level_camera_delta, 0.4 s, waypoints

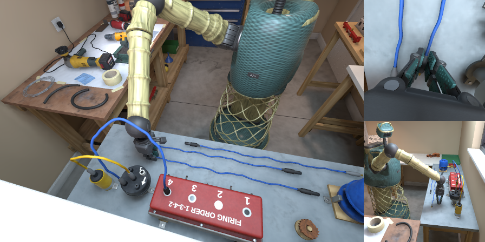R -192 697 350, 0 100 0, -26 0 -96, 13. Base. Camera 1536, -6 79 61, 100 8 0

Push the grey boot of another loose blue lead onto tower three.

R500477499500500500487 B500500500
